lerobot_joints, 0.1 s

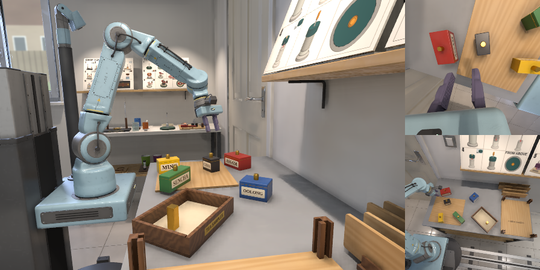R joints -31 14 -28 114 -32 54 -117, 497 -7 157, 18 -31 -93, -88 -47 -1, 34. Torso joints 359. Base. Camera 333 -955 291, 14 98 -16, 99 -15 -2
{"j1.pos": -31.1, "j2.pos": 13.5, "j3.pos": -27.8, "j4.pos": 114.3, "j5.pos": -31.7, "j6.pos": 53.6, "j7.pos": -116.6, "grip.pos": 47, "t1.pos": 358.9, "forward.pos": 0.0, "left.pos": 0.0, "turn_left.pos": 0.0}

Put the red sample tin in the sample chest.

{"j1.pos": -30.0, "j2.pos": 17.3, "j3.pos": -27.6, "j4.pos": 112.1, "j5.pos": -34.5, "j6.pos": 47.3, "j7.pos": -117.8, "grip.pos": 47, "t1.pos": 358.9, "forward.pos": 0.0, "left.pos": 0.0, "turn_left.pos": 0.0}
